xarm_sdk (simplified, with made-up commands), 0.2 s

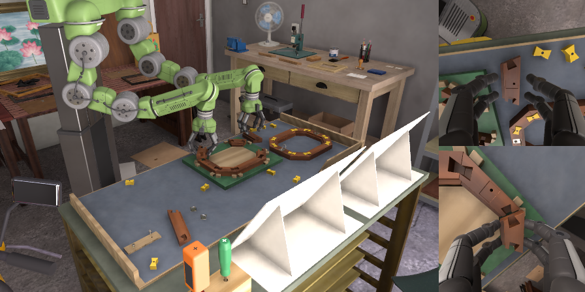R 451 -113 950, -9 -1 -100, -99 -11 9, 35, tips 18 -25 146, 18 26 146, -18 25 146, -18 -26 146. L 621 147 938, 0 0 -100, 74 67 0, 47, tips 18 32 147, 18 -31 147, -18 -31 147, -18 31 147. Base. Camera 759 -1353 1633, -17 87 -46, 98 18 -2
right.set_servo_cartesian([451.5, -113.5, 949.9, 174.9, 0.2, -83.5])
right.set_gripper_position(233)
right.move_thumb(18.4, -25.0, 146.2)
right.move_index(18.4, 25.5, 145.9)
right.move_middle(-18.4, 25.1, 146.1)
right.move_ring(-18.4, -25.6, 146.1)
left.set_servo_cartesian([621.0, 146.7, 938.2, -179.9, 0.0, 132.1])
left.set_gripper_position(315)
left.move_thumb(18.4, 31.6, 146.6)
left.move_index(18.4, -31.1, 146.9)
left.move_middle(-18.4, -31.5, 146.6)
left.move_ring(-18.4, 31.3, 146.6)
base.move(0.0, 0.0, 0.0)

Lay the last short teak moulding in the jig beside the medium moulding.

right.set_servo_cartesian([452.5, -114.0, 941.5, 175.0, 0.1, -83.3])
right.set_gripper_position(132)
right.move_thumb(18.4, -11.1, 141.2)
right.move_index(18.4, 5.6, 139.4)
right.move_middle(-18.4, 5.1, 139.4)
right.move_ring(-18.4, -5.8, 139.3)
left.set_servo_cartesian([620.9, 146.7, 938.3, -179.9, 0.0, 132.1])
left.set_gripper_position(316)
left.move_thumb(18.4, 31.7, 146.6)
left.move_index(18.4, -31.4, 147.0)
left.move_middle(-18.4, -31.2, 147.0)
left.move_ring(-18.4, 31.1, 146.8)
